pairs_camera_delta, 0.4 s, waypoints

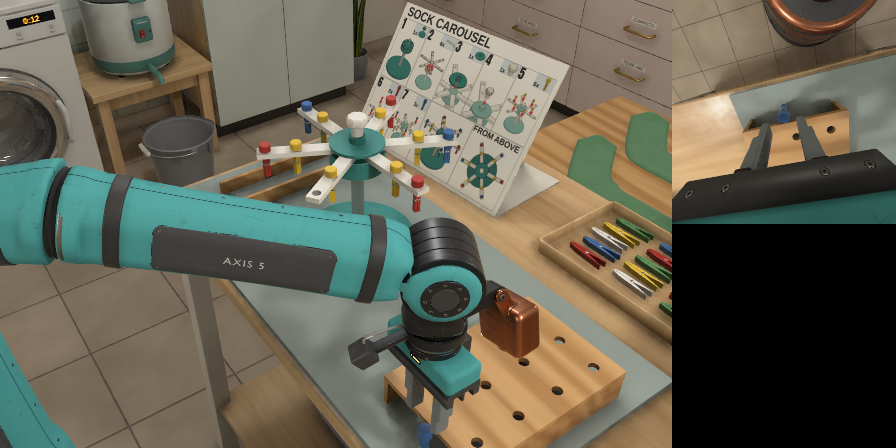R 110 224 850, 2 79 61, -55 -50 67, 35. Camera 807, -3 -79 -61

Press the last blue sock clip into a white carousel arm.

position x=+0 y=+2 z=+1 rotation rx=-0.2 ry=+0.3 rz=-0.2
